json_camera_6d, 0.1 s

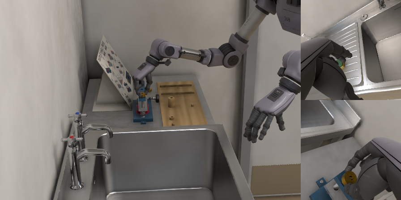R -35 -29 2046, 2 92 38, -88 19 -43, 9, tips 9 29 123, 22 62 125, 5 44 63, -12 43 56, -28 40 51. L 337 91 1343, 3 92 40, 92 -18 34, 96, tips 15 12 123, 26 -105 124, 5 -106 125, -16 -106 122, -40 -102 103. Base. Camera 923, -3 -92 -40
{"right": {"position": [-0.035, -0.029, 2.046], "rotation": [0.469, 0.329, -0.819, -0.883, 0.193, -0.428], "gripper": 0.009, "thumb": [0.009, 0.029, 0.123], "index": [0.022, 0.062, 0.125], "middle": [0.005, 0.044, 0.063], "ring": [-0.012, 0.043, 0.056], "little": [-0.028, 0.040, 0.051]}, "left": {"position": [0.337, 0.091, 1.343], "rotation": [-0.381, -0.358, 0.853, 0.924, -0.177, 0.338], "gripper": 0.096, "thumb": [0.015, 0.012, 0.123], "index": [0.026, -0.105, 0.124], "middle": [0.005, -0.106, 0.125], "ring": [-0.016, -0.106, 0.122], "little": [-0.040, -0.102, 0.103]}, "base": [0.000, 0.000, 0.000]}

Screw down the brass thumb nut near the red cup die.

{"right": {"position": [-0.039, -0.031, 2.049], "rotation": [0.326, 0.365, -0.872, -0.945, 0.134, -0.297], "gripper": 0.000, "thumb": [0.022, 0.068, 0.103], "index": [0.019, 0.023, 0.101], "middle": [0.005, 0.045, 0.063], "ring": [-0.012, 0.043, 0.056], "little": [-0.027, 0.040, 0.051]}, "left": {"position": [0.336, 0.091, 1.345], "rotation": [-0.380, -0.359, 0.852, 0.924, -0.176, 0.338], "gripper": 0.096, "thumb": [0.015, 0.012, 0.123], "index": [0.026, -0.105, 0.124], "middle": [0.005, -0.106, 0.125], "ring": [-0.016, -0.106, 0.122], "little": [-0.040, -0.102, 0.103]}, "base": [0.000, 0.000, 0.000]}
